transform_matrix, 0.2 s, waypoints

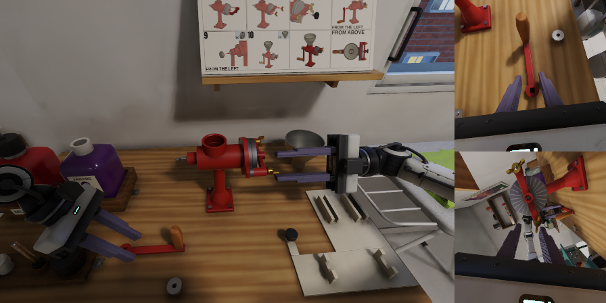R 471 -160 183, 2 100 0, -50 1 -87, 42. L 408 192 21, -2 -53 -85, -100 3 1, 40. Base. Head -6 38. Camera 156 -9 479, 79 -8 -61, -10 -100 0
right matrix: 0.865 -0.501 0.022 0.471 -0.019 0.011 1.000 -0.160 -0.501 -0.865 0.000 0.183; gripper: 0.042
left matrix: -0.021 -0.999 -0.024 0.408 -0.845 0.030 -0.534 0.192 0.535 0.009 -0.845 0.021; gripper: 0.040
base: 0.000 0.000 0.000
head: -0.099 0.660

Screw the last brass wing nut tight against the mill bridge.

right matrix: 0.865 -0.500 0.021 0.472 -0.018 0.011 1.000 -0.160 -0.501 -0.866 0.001 0.198
left matrix: -0.022 -1.000 -0.021 0.407 -0.845 0.030 -0.534 0.185 0.535 0.006 -0.845 0.010
head: -0.099 0.662
